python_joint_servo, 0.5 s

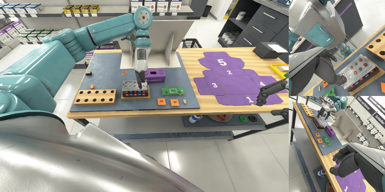R joints 74 64 -45 119 94 -78 -3, 443 -227 210, 0 0 -100, 57 82 0, 22, tips 15 28 124, 23 65 125, 6 65 125. L joints 85 42 -72 90 118 -106 -96, 421 207 133, 0 0 -100, 86 50 0, 39, tips 15 -12 124, 15 -89 126, 6 -44 74. Torso joints 294. Base. Camera 137 34 478, 50 27 -82, 47 -88 0
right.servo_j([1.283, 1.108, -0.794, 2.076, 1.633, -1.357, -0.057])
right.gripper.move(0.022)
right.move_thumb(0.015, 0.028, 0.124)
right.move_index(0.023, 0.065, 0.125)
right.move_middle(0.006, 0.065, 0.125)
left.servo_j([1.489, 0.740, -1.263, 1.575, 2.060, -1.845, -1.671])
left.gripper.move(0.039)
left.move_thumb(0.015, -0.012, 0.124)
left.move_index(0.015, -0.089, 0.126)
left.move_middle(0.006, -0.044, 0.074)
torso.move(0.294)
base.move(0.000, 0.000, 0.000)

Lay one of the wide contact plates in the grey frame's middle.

right.move_thumb(0.015, 0.029, 0.124)
right.move_middle(0.006, 0.064, 0.125)
left.servo_j([1.473, 0.603, -1.271, 1.514, 2.020, -1.781, -1.594])
left.gripper.move(0.010)
left.move_thumb(0.015, -0.031, 0.124)
left.move_index(0.015, -0.066, 0.126)
